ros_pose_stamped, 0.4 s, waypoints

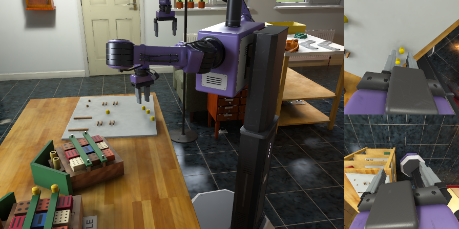R 529 -245 278, 0 0 -100, -62 -79 0, 94. L 386 179 58, 0 1 -100, -39 -92 0, 31. Base. Camera -406 1239 596, 47 -78 -42, -86 -52 0
right_pose: {position: {x: 0.5291, y: -0.2447, z: 0.2778}, orientation: {x: -0.945, y: 0.327, z: 0.001, w: 0.001}}
right_gripper: {position: 0.0940}
left_pose: {position: {x: 0.3859, y: 0.1788, z: 0.0577}, orientation: {x: -0.980, y: 0.200, z: 0.002, w: 0.002}}
left_gripper: {position: 0.0313}
base: {forward: 0.0000, left: 0.0000, turn_left: 0.000}

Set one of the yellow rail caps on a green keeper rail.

right_pose: {position: {x: 0.5290, y: -0.2445, z: 0.2779}, orientation: {x: -0.945, y: 0.327, z: 0.001, w: 0.001}}
left_pose: {position: {x: 0.3856, y: 0.1787, z: 0.0253}, orientation: {x: -0.979, y: 0.201, z: 0.001, w: 0.001}}
